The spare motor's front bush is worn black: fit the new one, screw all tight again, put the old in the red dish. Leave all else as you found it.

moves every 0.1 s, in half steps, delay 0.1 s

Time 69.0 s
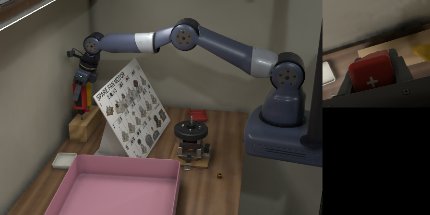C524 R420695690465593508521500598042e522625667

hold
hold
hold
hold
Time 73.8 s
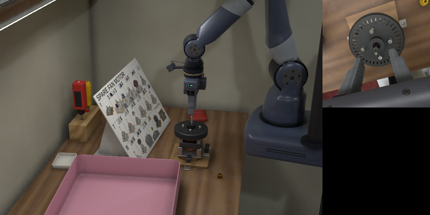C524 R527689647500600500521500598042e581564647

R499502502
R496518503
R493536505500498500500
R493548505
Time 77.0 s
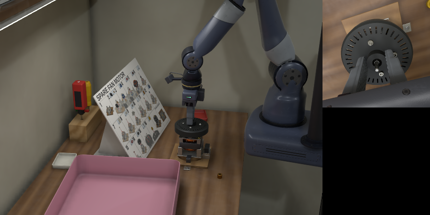C524 R526699647500600500520500598031e571568647

R502468501
R502450501
R502432501
R504420502
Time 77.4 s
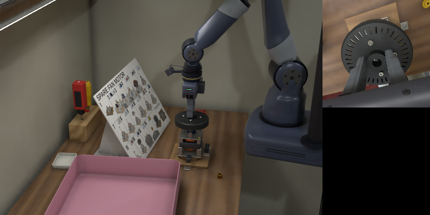C524 R525688647500600500520500598031e580564647

R507416508
R514438521
R521466536
R532502555
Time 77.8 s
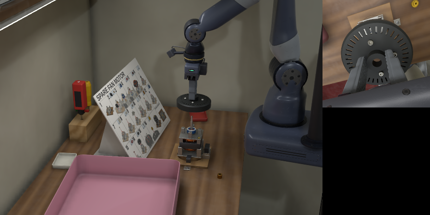C524 R529675652500600500520500598031e593562648

R542528570
R548542580
R548546584
R551550588
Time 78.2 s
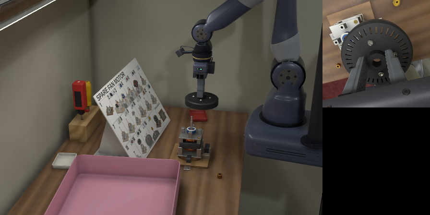C524 R538683667500600499520501598031e593562651

R549550583
R543556573
R533562558
R522576539
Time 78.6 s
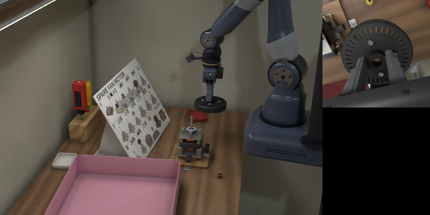C524 R547695683500600499520501598031e585564660

R513590523
R506600510
R501602503
R500588500
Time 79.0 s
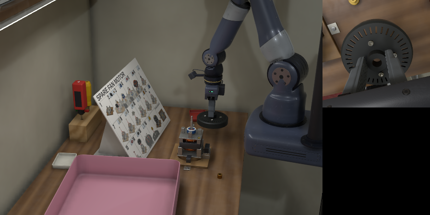C524 R548716686500600500520500598031e566575674

R500566500
R502542501
R502522501
R502508501
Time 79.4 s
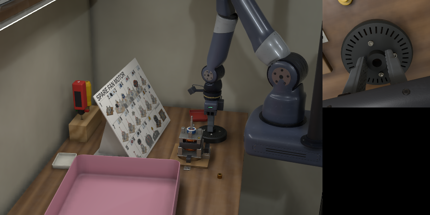C524 R548727686500600500520500598031e556583681

R501502498
hold
hold
R500504500500500500511
hold
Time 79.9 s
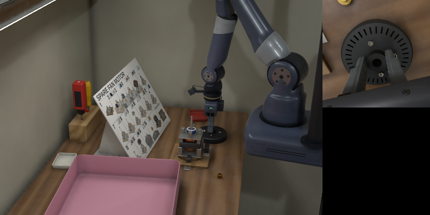C524 R548727686500600500520500598038e556584680

hold
R502498501
hold
hold
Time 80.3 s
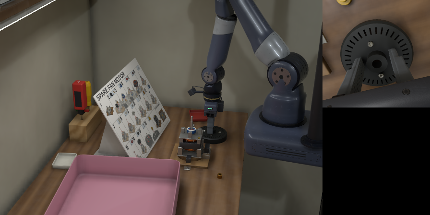C524 R548727686500600500520500598042e556584681

hold
R501472498
R501442498
R503420499
R503408499
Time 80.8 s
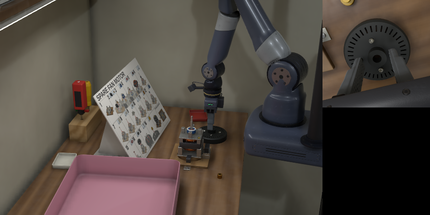C524 R548719686500600500520500598042e565575674

R501404498500504500500
R500408496500508500500
R495424488500514500500
R487440477498522499500
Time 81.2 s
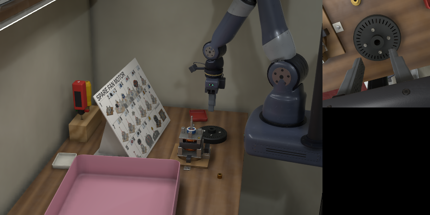C524 R548699685500600500524500597042e584565662

R478458461498526499500
R473474449500530500500
R468486445500532500500
R468492445500534500500
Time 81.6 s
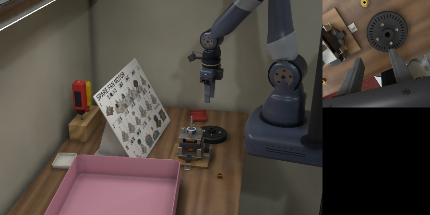C524 R543691676500600501544499590042e588563655

R470496446497534501500
R469496443497534501500
R468496445500534500500
R467496442500534500500
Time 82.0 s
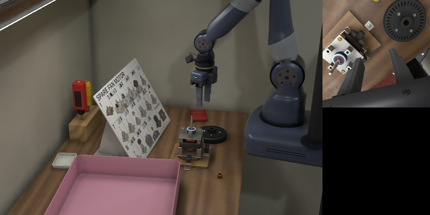C524 R536690664500600500564500576042e585563652

R467494439497532501500
R465494438497530501500
R472496447500524500500
R479496462500516500500
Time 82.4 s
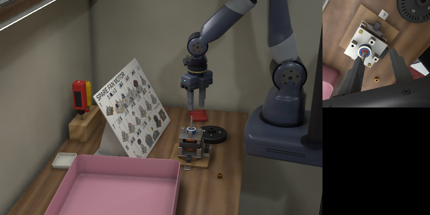C524 R529689650500600500580500559042e582564648

R490498481
hold
hold
hold
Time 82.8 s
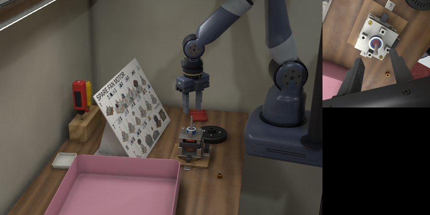C524 R526689647501600500583499555042e581564647

hold
R500524500499502502500
R500552500
R499572502
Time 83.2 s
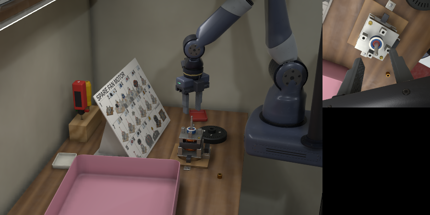C524 R527692647500600500584500555042e576566647

R501576503
R502564501
R502542501
R502520501
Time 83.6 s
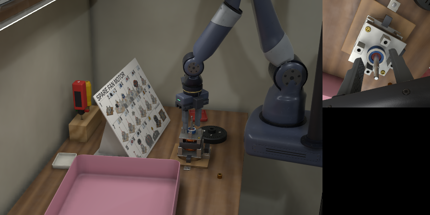C524 R526708647500600500584500555042e563572647

hold
hold
R500498500500500500460
R500500500500500500460
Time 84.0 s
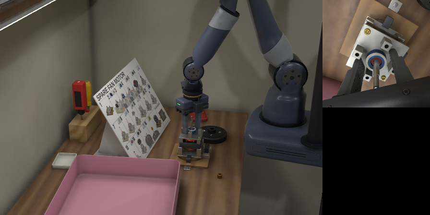C524 R526708647500600500584500555041e562572647

R502500501500500500460
hold
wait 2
R502492501
R502486501
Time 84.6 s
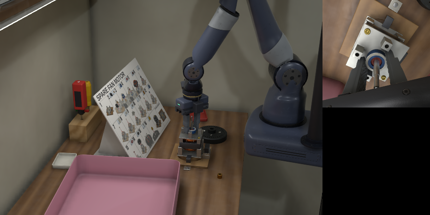C524 R527709647500600500584500555031e562572647

R502484501
R502484501
R500476500
R502468501
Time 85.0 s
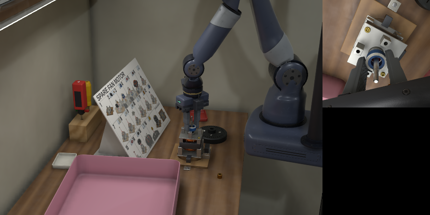C524 R526704647500600500584500555031e566570647

R502452501
R502434501
R503422499
R505418496
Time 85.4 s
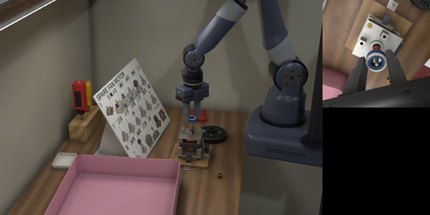C524 R527691646500600500584500555031e579565647

R507440486
R514470473
R521508457
R526536443
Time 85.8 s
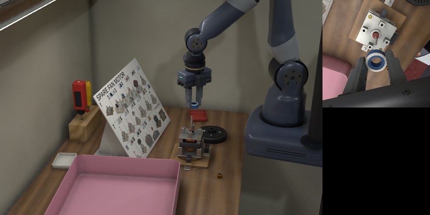C524 R528683642500600500584500555031e587563645

R530554435
R533562429
R535568426
R533568425
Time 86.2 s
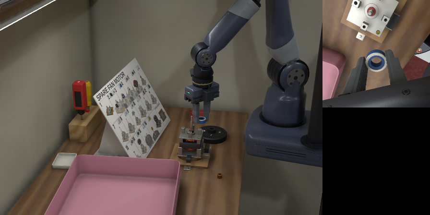C524 R535695627500600501584500555031e578566638

R533566425
R533566425
R534566427
R532570431
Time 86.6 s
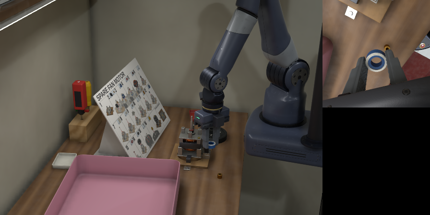C524 R542710611500600501584500555031e568573624

R526574443
R519578456
R511572474
R506562489
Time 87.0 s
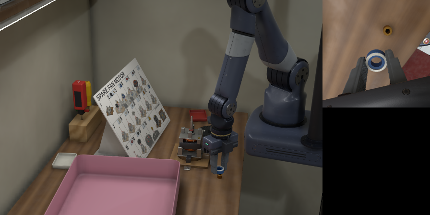C524 R547726599500600500584500555031e558585608

R501540498
R502522501
R502510501
hold
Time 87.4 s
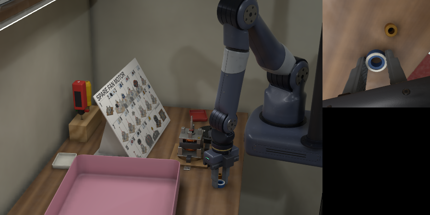C524 R548734599500600500584500555031e554590604

hold
R501502503500500500511
hold
hold
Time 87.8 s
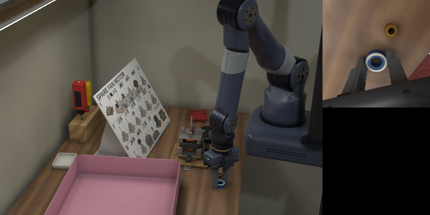C524 R548734599500600500584500555041e554591604

hold
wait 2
R500472500
R500444500
R502420501
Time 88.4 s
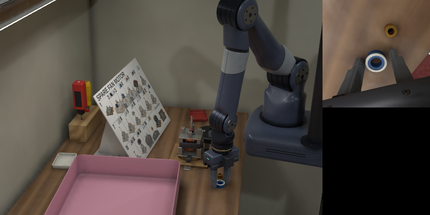C524 R548730599500600500584500555042e558586607

R504408502
R502402501
R501404503500500500482
R500414509
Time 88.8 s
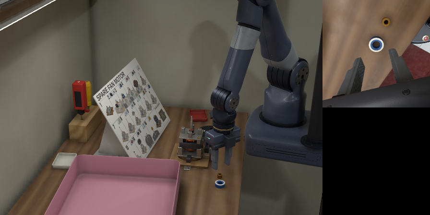C524 R548711599500600500584500555042e574571620

R496424516
R489442530
R480456546
R472474565
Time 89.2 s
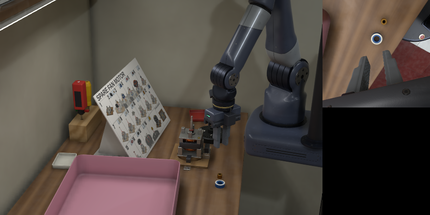C524 R546696603500600500584501555024e584565631

R467484580
R463488587
R460488592
R460488592
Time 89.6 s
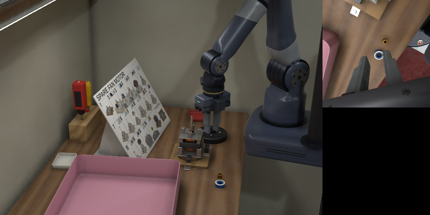C524 R538692620500600499584500555024e584564639

R460488592
R463490587
R465490579
R472492562
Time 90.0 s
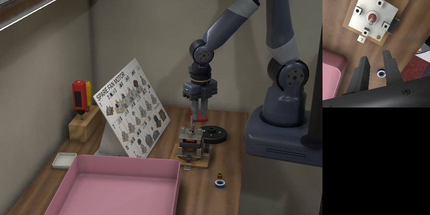C524 R529689641500600499584500555024e582564645

R479494543
R491498522
hold
hold
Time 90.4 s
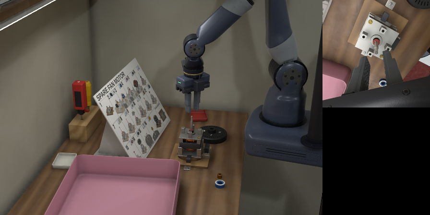C524 R526689647500600500584500555024e581564647

R502500501
hold
hold
R502528501
R503558499500498500500
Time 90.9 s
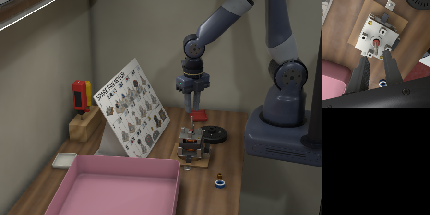C524 R526689647500600500584500555024e579565647

R500576500
R500580500
R502566501
R502544501
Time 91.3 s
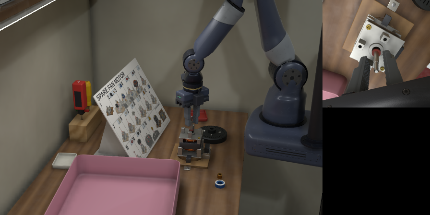C524 R527707647500600500583500555024e563571647

R502520501
hold
R502504501
hold
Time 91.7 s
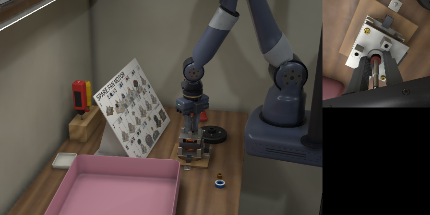C524 R527709647500600500583500555024e561573647

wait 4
R502502501
hold
R502502501500500500476
hold
hold
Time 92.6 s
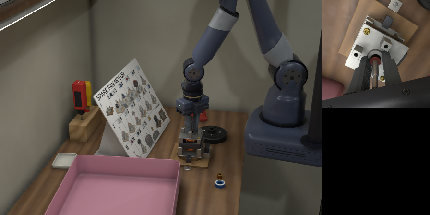C524 R527709647500600500583500555016e561573647

hold
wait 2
R500490500
R500474500
R502454501
